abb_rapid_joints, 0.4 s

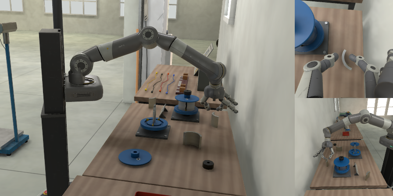R joints 7 62 -29 60 36 82 -46, 791 -151 927, 24 40 -88, 90 -43 5, 31, tips 0 -28 176, 30 125 157, 0 26 178, -30 125 157. Torso joints 780. Base. Camera -3 -1668 1508, 24 92 -31, 97 -24 4
MoveAbsJ [7.3,62.4,-29.2,60.4,35.6,81.7,-46.3], vmax, fine, tool0;
g_MoveTo 30.8;
Set_thumb [0.0,-28.2,175.9];
Set_index [30.3,124.6,156.7];
Set_middle [0.0,25.9,178.1];
Set_ring [-30.3,124.6,156.7];
Set_torso [779.9];
Set_base [0.0,0.0,0.0];

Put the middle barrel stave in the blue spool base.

MoveAbsJ [7.3,62.8,-28.9,60.6,36.0,81.0,-46.4], vmax, fine, tool0;
g_MoveTo 31.5;
Set_thumb [0.0,-28.6,175.3];
Set_index [30.3,124.7,156.7];
Set_middle [0.0,25.6,178.0];
Set_ring [-30.3,124.7,156.7];
Set_base [0.1,0.0,0.0];
